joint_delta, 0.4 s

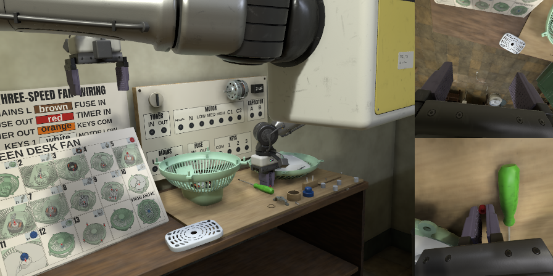R joints 61 47 -97 96 -115 65 -120, 468 -263 26, 0 0 -100, 7 100 0, 11. L joints 103 66 -90 123 101 -97 58, 416 306 402, 0 0 -100, 0 -100 0, 94. Torso joints 431. Base. Camera -314 591 431, 77 -60 -20, -62 -78 -6

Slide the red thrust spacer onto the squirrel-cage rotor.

R563501503555538558531497 L501500500499501499499500
